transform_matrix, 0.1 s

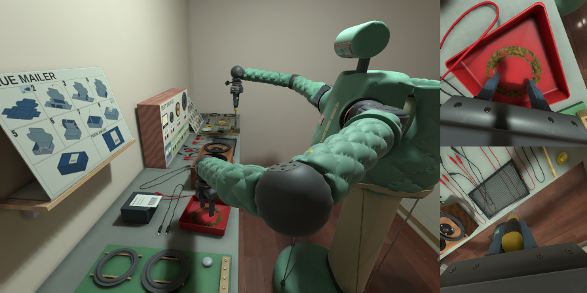R 590 -532 1138, 0 1 -100, -33 -94 -1, 29. L 646 256 844, 0 0 -100, -71 71 0, 58. Base. Camera 495 952 1443, 13 -91 -40, -99 -14 1
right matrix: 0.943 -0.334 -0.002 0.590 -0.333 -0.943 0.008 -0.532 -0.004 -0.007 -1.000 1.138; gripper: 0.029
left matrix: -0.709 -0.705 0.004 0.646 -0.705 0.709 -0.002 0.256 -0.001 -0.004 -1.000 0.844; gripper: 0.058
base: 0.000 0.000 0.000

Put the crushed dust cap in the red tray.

right matrix: 0.943 -0.334 -0.001 0.589 -0.333 -0.943 0.008 -0.532 -0.004 -0.007 -1.000 1.138; gripper: 0.019
left matrix: -0.708 -0.706 0.003 0.647 -0.706 0.708 -0.002 0.247 -0.001 -0.003 -1.000 0.889; gripper: 0.043
